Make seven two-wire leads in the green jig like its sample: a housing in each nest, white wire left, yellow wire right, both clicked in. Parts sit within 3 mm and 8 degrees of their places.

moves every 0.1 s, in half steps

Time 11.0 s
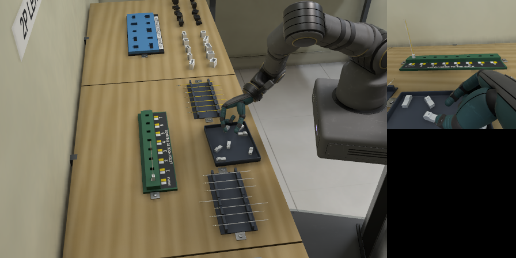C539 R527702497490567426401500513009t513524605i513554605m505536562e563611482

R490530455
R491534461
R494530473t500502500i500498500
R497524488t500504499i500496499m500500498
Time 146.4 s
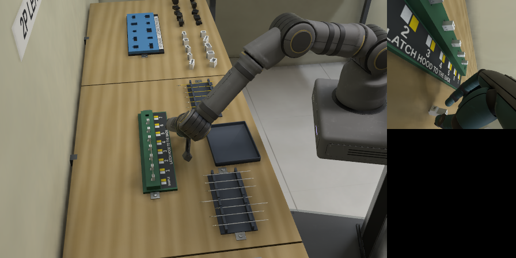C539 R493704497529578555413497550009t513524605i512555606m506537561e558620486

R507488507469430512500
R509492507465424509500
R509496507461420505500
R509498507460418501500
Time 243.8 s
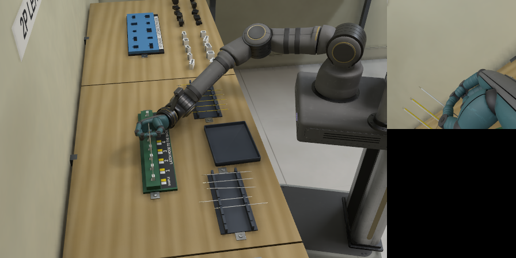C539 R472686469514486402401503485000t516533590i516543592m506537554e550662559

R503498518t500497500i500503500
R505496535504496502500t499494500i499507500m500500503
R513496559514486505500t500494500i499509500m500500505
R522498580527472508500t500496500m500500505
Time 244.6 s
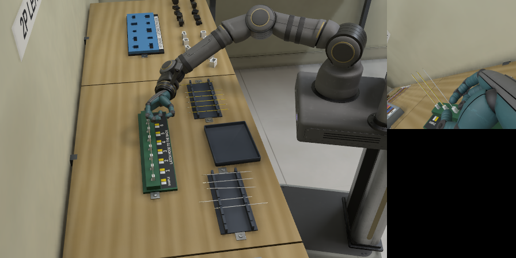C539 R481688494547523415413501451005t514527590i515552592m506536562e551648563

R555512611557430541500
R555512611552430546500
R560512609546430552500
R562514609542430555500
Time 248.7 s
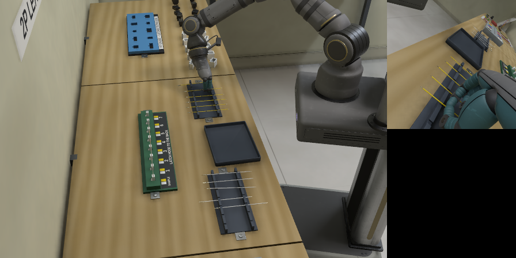C539 R512706556511599502515500401000t515533590i516542591m506537558e568624578

R488442477501514486500
R472440452502528472500t500504498
R458448428501542458500
R445458407498552446500
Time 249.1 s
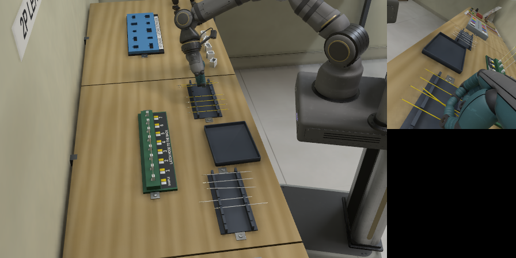C539 R507697548529596499497500400000t515534590i516542591m506537558e565623573

R440466397495558439500i501497499m500500501
R440470395489562437500
R442472395483564438500
R442474397477564440500
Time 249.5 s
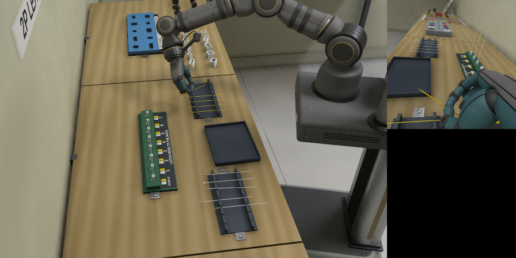C539 R498691529557579477462501408000t515534590i517542591m506537558e555634565

R444474397473564442500i500497498
R444474397466564445500
R446474397460566449500
R446474397456566452500
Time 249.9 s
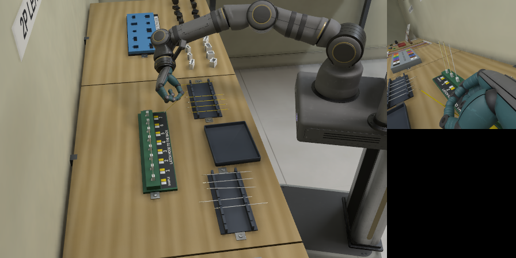C539 R489686510563550441431502427000t514534590i517542591m506537559e551642560

R448474398451566456500t501504498
R450476398449566462500
R452478396445568465500
R453486384444566471500
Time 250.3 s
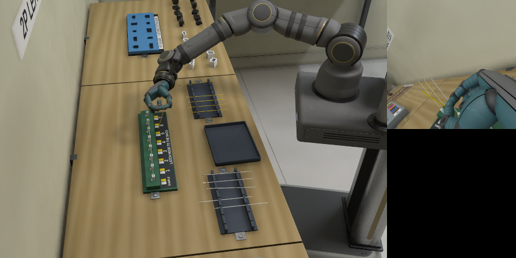C539 R479680491542514411409502458000t514534590i517542591m506537559e552644563

R456494376446562478500
R466500393457548485500
R476500424471536490500
R487498459484520495500
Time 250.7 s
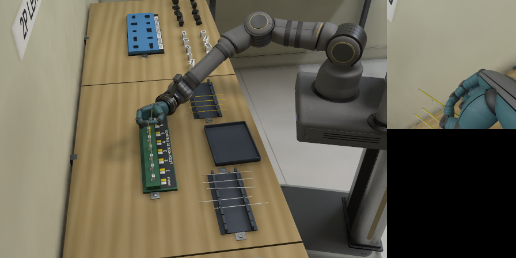C539 R472679473517488402402503482000t514534590i517542591m506537559e550654562

hold
hold
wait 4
R502498502
hold
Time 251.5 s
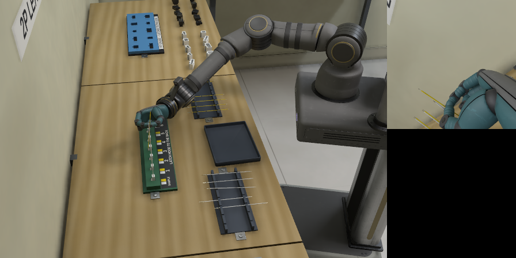C539 R472679472515487402401503485000t514534590i517542591m506537559e550656562

hold
hold
R500500500500500496500
R500502498503500492500
R500502496505500490500
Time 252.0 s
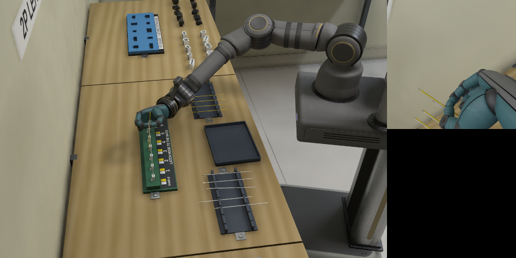C539 R472679472514487402401506485000t514534590i517542591m506537559e550656562

R500502496505500490500
R498502496505500490500
R498504498505500490500
R498506498
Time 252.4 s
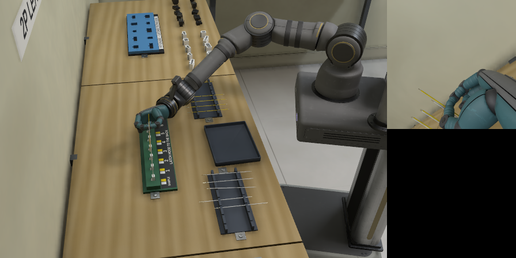C539 R471680471514489402402512485000t514534590i517542591m506537559e550654562

R500506500502500496500
R500506500
R500506500
R500508500
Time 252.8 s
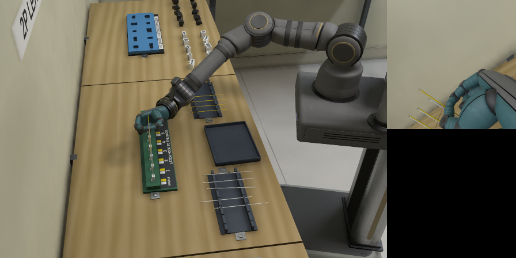C539 R471681471514489401402514485000t514534590i517542591m506537559e550654561

R500508500
R500508502
hold
R500506502
hold
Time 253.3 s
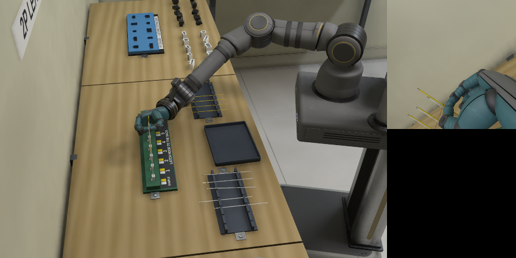C539 R471682471514489402402513485000t515533590i517542591m506537559e550654561

hold
R500502502
R500498502
R500494502
R500490502
R502486504
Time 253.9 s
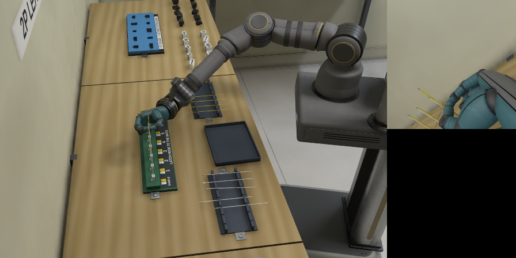C539 R471681471514490401402514485000t515534590i517542591m506537559e550653561

R504486506
R504490506
hold
hold
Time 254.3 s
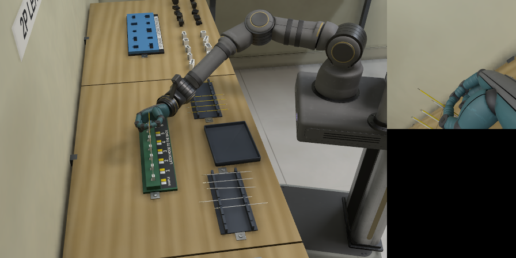C539 R472679472514490401402513485000t515534590i517542591m506537559e550652562

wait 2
R500502500502500498500
R498504498506500496500
R498506498
R498508498
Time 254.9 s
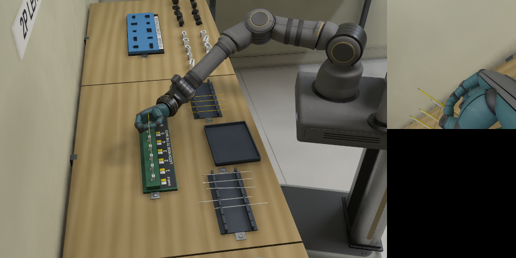C539 R472680471514492401402515485000t515534590i517542591m506537559e550651562

R500508500t499504498
R500508500
R500508502
R500510502
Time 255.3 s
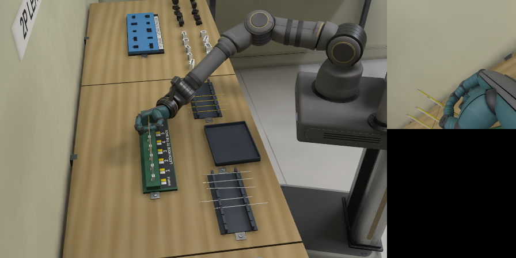C539 R472682471514492401402515485000t515534590i517542591m506537559e550652561

hold
R500508502500500498500
hold
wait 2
R500502500
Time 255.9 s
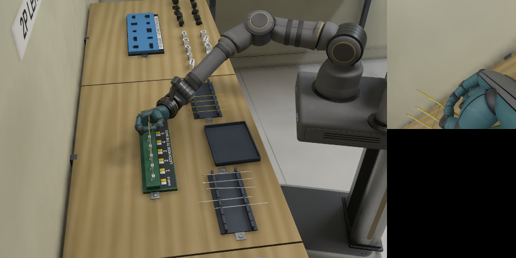C539 R472682471514492401402516485000t515533590i517542591m506537559e550652561

R500498500
R498494502
R500490502
R502488506
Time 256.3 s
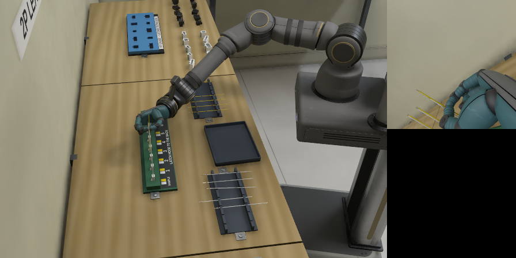C539 R472681471514492401402516485000t515534590i517542591m506537559e550652561

R504488506
R504492506
R502494504
hold
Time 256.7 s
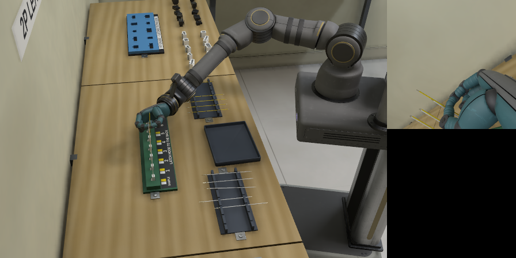C539 R472680472513492401402516485000t515534590i517542591m506537559e551651562

hold
hold
hold
hold
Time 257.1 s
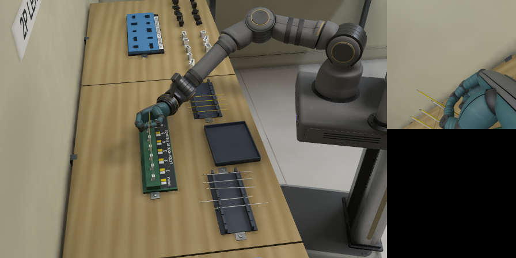C539 R472680472514492401402516485000t515534590i517542591m506537559e551650562

hold
R500500498498500500500
R500502498496500498500
R500504496494500498500
R498504496494500498500
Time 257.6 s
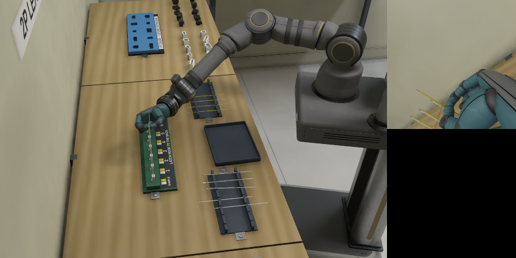C539 R472680471513490401403517485000t515534590i517542591m506537559e550651562

R498504496496500498500
R500504498
R500506500
R500508502
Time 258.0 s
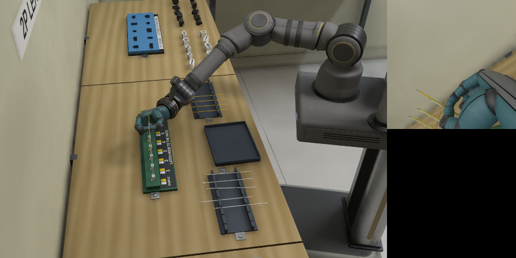C539 R472681471513488402403517485000t515534590i517542591m506537559e550653561

R500508502
R500508502
hold
R500506500
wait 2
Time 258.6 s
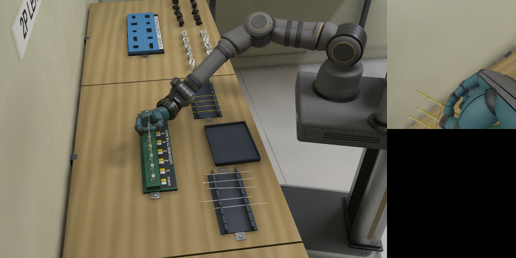C539 R472682471513488402403517485000t515533590i517542591m506537559e550653561

hold
R500502502
R500498502
R500494502
R500490502
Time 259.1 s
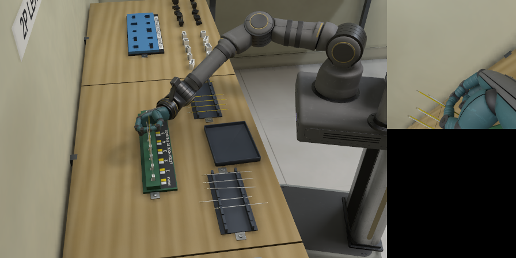C539 R472682471513488402403517485000t514534590i517542591m506537559e550653561

R502488504
R504488506
R504490506
hold
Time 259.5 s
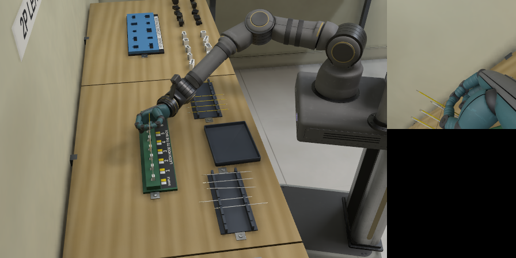C539 R472680471513488402403517485000t514534590i517542591m506537559e550652562

hold
hold
hold
hold
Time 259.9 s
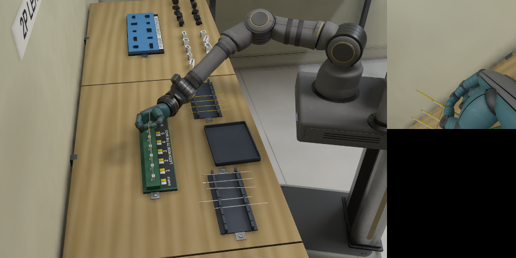C539 R472680471513488402403517485000t514534590i517542591m506537559e550652562

hold
hold
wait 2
R498502500
R498504496
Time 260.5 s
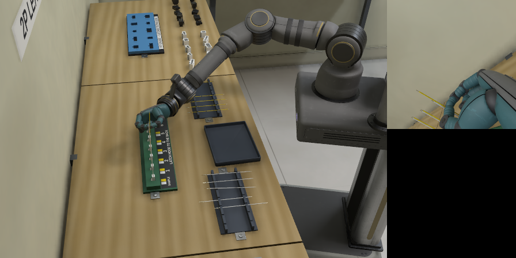C539 R472680471513488402403517485000t514534590i517542591m506537559e550652562

R498506496
R498506498
R498508500
R500508502
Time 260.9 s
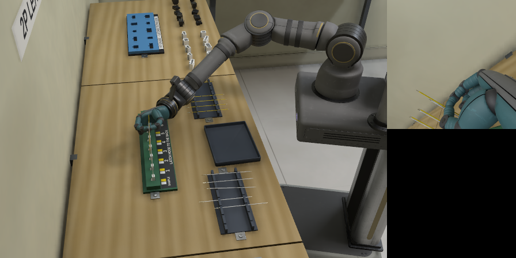C539 R472681471513488402403517485000t514534590i517542591m506537559e550653561

R500510500
R502508502
hold
R500502502
